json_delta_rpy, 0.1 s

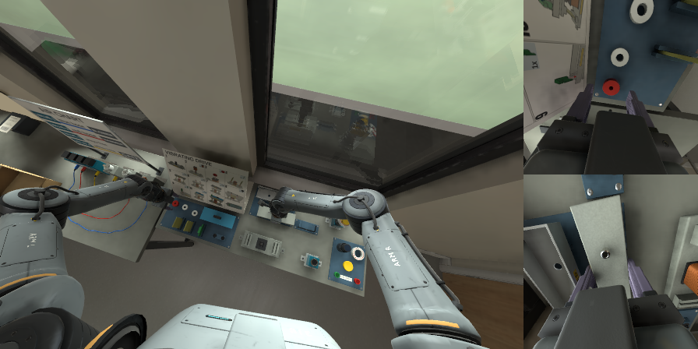R 358 -49 26, 0 0 -100, -99 11 0, 58. L 347 510 40, 0 0 -100, -99 15 0, 62. Base. Head 8 69. Camera 215 8 967, 36 5 -93, 14 -99 0

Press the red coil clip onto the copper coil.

{"right": {"grip": 0.51}}
